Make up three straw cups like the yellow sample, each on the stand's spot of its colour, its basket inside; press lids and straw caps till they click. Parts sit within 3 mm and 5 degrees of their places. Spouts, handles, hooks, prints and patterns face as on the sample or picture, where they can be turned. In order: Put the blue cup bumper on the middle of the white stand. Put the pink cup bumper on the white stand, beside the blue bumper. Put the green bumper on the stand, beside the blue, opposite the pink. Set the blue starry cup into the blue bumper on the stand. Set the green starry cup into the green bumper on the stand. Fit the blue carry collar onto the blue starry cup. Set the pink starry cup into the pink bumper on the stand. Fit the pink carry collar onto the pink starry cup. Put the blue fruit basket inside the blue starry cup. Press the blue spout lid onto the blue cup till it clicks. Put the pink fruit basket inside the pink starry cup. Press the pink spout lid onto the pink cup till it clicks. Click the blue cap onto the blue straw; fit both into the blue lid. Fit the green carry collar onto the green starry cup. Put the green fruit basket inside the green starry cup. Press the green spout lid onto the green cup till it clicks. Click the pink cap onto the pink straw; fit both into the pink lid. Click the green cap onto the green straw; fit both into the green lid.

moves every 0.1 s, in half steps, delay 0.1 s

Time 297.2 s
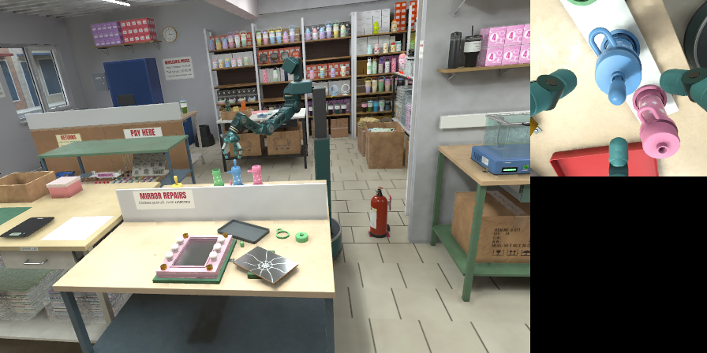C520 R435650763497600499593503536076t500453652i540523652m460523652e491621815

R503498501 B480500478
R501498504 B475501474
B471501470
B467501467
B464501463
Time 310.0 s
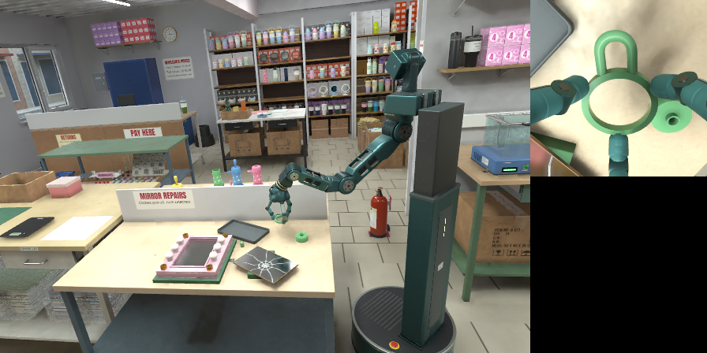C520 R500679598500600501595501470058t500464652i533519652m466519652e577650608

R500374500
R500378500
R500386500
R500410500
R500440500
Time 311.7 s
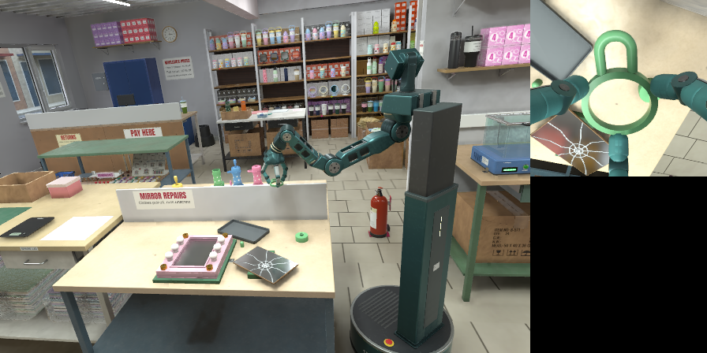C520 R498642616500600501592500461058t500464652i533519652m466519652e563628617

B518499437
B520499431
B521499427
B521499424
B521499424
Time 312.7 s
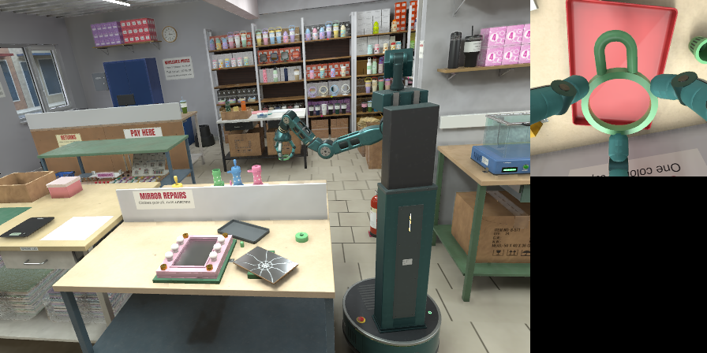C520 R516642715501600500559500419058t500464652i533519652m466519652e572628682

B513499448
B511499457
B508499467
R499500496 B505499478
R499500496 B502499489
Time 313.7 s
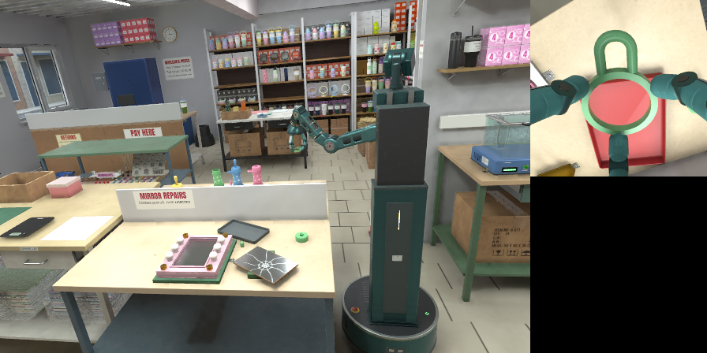C520 R534642746501600501542500409058t500464652i533519652m466519652e583628703

hold
R500500500
hold
hold
B501500500
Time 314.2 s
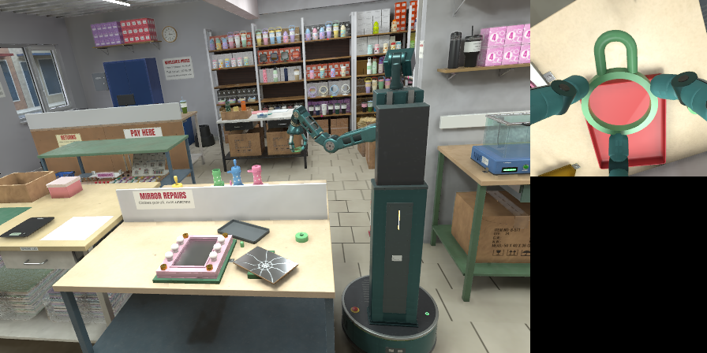C520 R535642746501600501542500409058t500464652i533519652m466519652e583628703

B506500500
B515500501
B524500503
B533500507
B541501509
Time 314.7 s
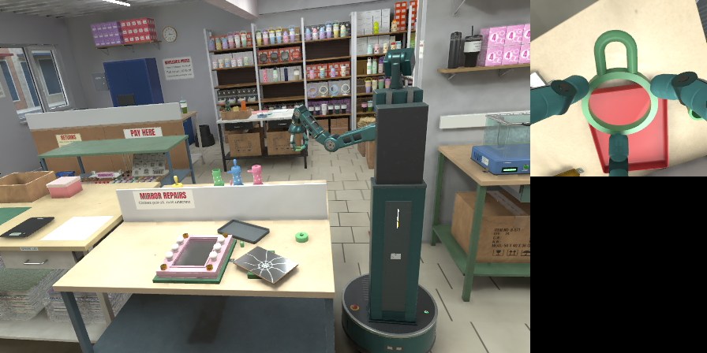C520 R537642752501600501540501408058t500464652i533519652m466519652e585628709

B548501510
B554502509
B560502507
B565502505
B568502503
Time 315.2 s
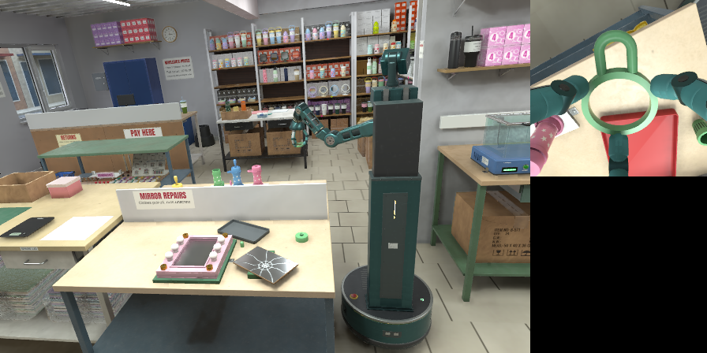C520 R541642777501600501541500409058t500464652i533519652m466519652e589628734

B571502502
B573502501
B573501499
B571501498
B570501499
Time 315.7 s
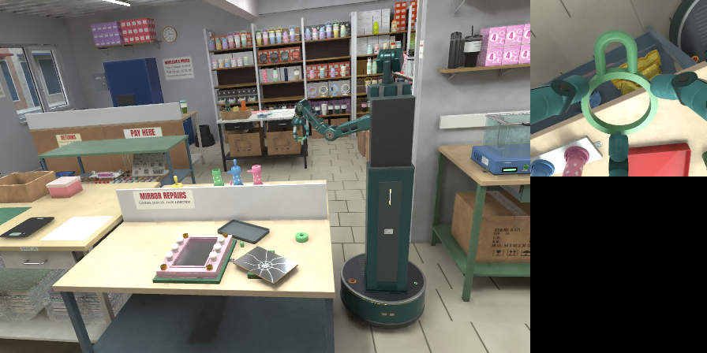C520 R547642813501600500542500409058t500464652i533519652m466519652e596628770

B567501499
B563501499
B558501498
B551501498
B544501498
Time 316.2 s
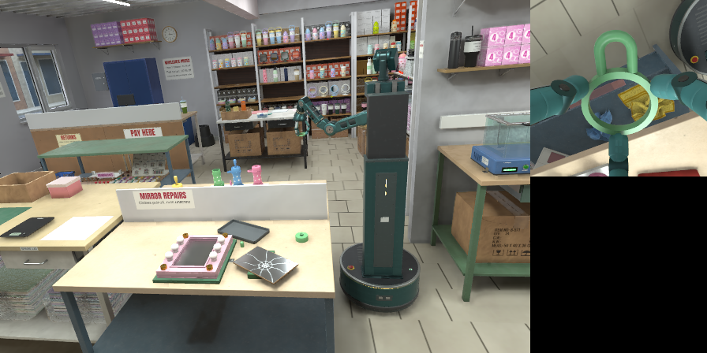C520 R553642847501600500542500409058t500464652i533519652m466519652e601628804

B537501498
B529501498
B520501497
B511501498
hold
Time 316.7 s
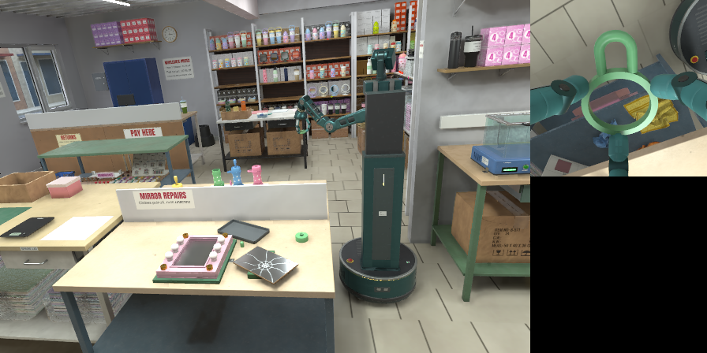C520 R556642865501600500542500409058t500464652i533519652m466519652e605628822

Ri487493496m514492495
hold
hold
hold
hold
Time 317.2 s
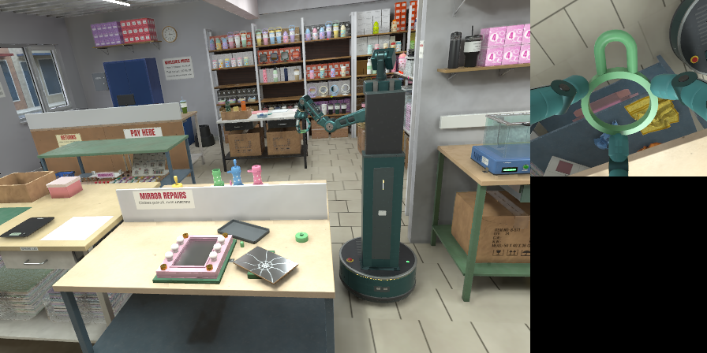C520 R556642865501600501542500409058t500464652i533519652m467519652e605628823

hold
hold
B500500501
B502500504
B505500509
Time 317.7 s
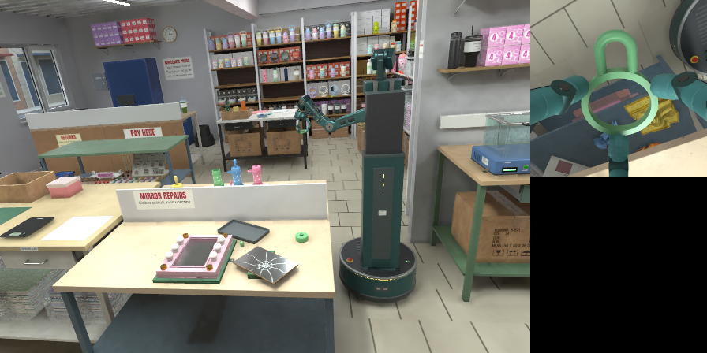C520 R556642865501600501542500409058t500464652i533519652m467519652e605628823

B509500514
B512500519
B515500523
R500500500 B517500528
B520500533
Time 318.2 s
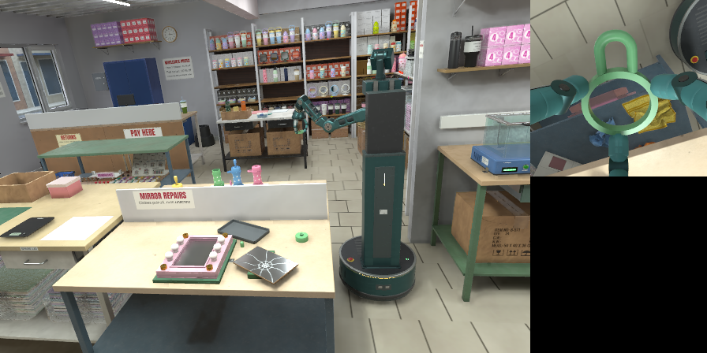C520 R550642863501600501548500412058t500464652i533519652m467519652e602628823

B523501539
B526501544
R498500501 B528501548
B530501551
B533502557
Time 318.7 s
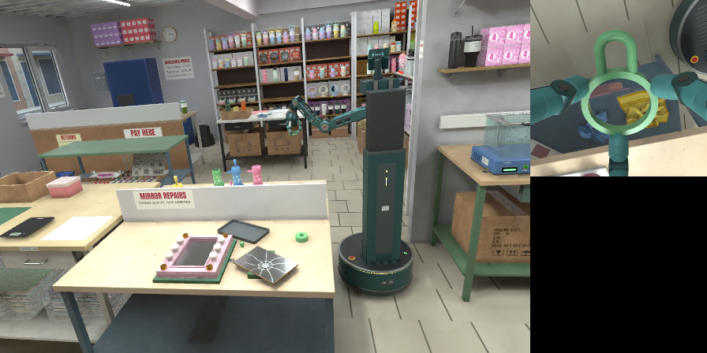C520 R537642856501600501561500420058t500464652i533519652m467519652e594628825

R499500498 B536502562
B537502566
B539502569
B541503574
B543503576
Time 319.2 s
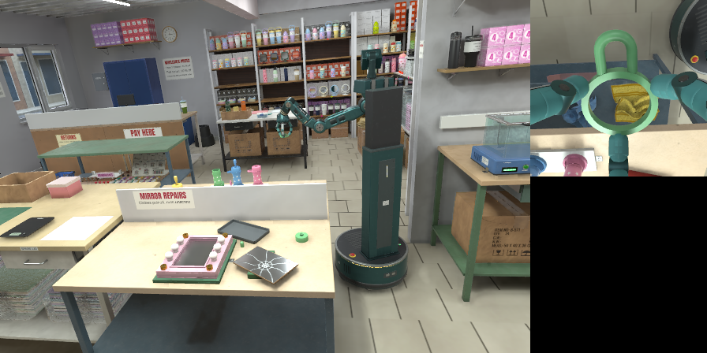C520 R520642842500600501577500436058t500464652i533519652m467519652e582628825

B544503579
B545504580
B547504584
B548504584
B549504584
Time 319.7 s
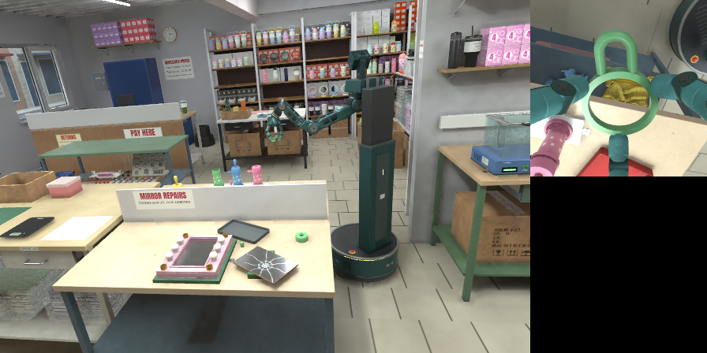C520 R504642819500600501592500462058t500464652i533519652m467519652e568628820

R499500498 B549504588
B550505588
B550505589
B550505588
Rm514493496 B550505587
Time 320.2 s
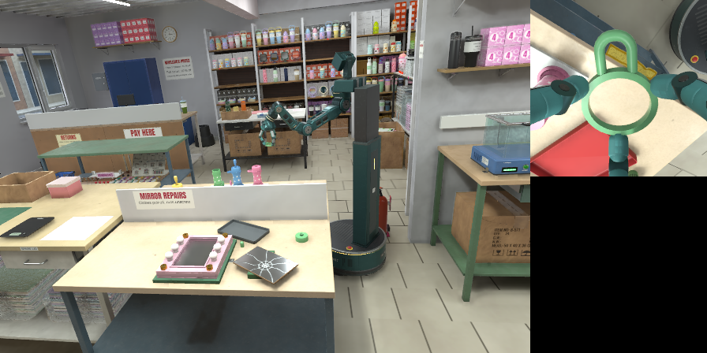C520 R494642789500600501600500493058t500464652i533519652m467519652e555628811

B550505587
B550505585
B549505584
B548504582
B547504579
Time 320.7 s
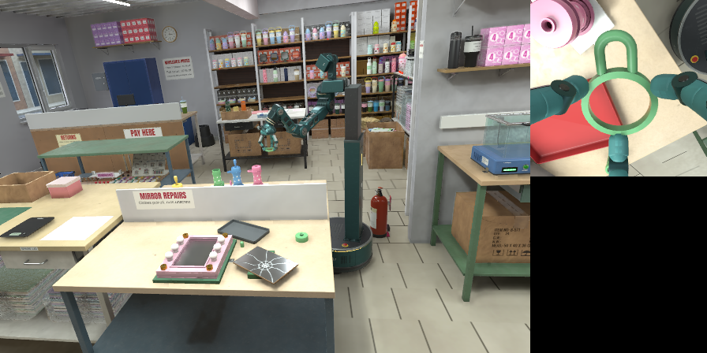C520 R494642758500600501597500526058t500464652i533519652m467519652e545628798

B546504577
B545504576
B542504572
R500500500 B541503569
B539503565
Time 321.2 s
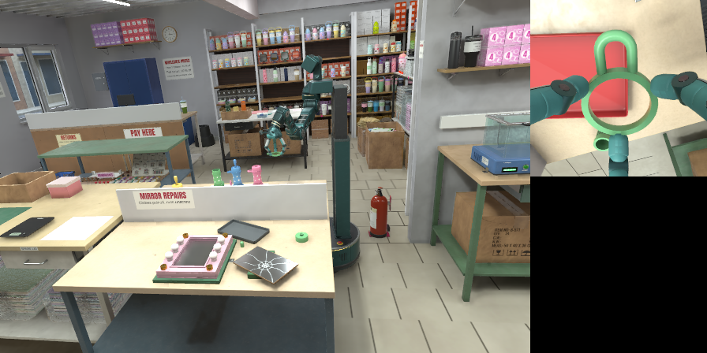C520 R504642731499600501585500553058t500464652i533519652m467519652e540628784

B538503562
B535503558
R500500500m514493496 B533502553
Rm514493496 B531502549
Rm514493496 B529502545
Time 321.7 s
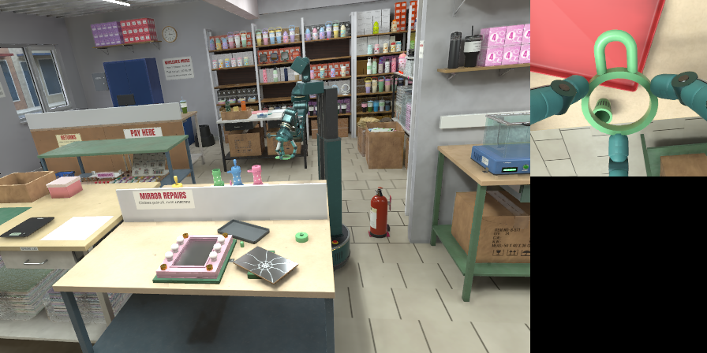C520 R517642711499600500569500572058t500464652i533519652m467519652e539628772

Rm514493496 B526501541
Rm514493496 B523501535
R499500503m514493496 B520501531
Rm514493496 B518501528
Ri487493497m514493496 B515501523
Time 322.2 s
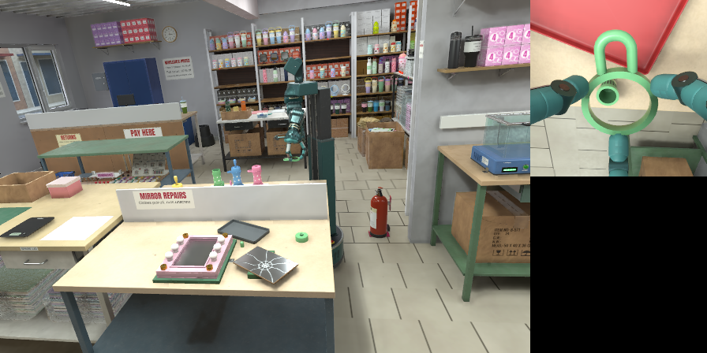C520 R528642700499600500556500583058t500464652i533519652m467519652e540628764

Rm514493496 B512501519
Rm514493496 B509500515
R500498500i486492496m514494496 B506500511
Rm514494496 B503500507
Rm514494496
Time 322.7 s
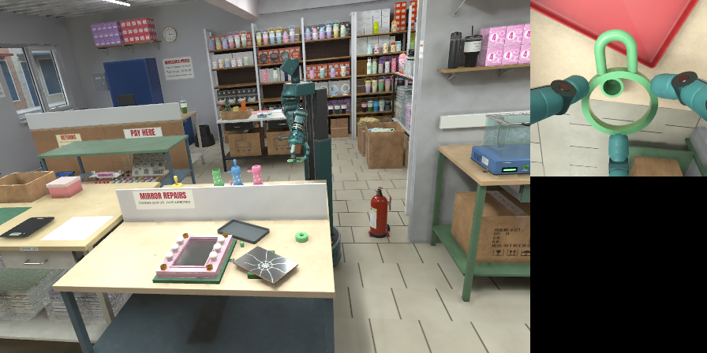C520 R532642696499600500551500586058t500464652i533519652m467519652e540628760

Rm514494496
Rm514494496
Rm514494496
Rm514494496
Rm514494496
